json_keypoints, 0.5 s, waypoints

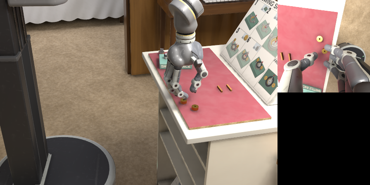R 563 -301 68, 4 2 -100, -97 -25 -5, 37, tips 0 -31 176, 30 10 178, 0 29 178, -30 11 178. Base. Camera 386 -1414 717, 2 86 -51, 100 -2 -1
{"arm": {"points": [557.4, -303.2, 188.1, 590.1, -294.2, 69.5, 535.3, -308.5, 66.9], "thumb": [0.0, -31.0, 176.1], "index": [30.3, 10.3, 178.1], "middle": [0.0, 29.0, 178.0], "ring": [-30.3, 10.6, 177.9]}, "base": [0.0, 0.0, 0.000]}

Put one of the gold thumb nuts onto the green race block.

{"arm": {"points": [558.4, -302.3, 151.9, 590.4, -294.1, 33.2, 536.2, -308.4, 30.9], "thumb": [0.0, -30.8, 176.0], "index": [30.3, 10.9, 178.5], "middle": [0.0, 28.8, 177.6], "ring": [-30.3, 10.9, 178.5]}, "base": [0.2, 0.0, 0.000]}
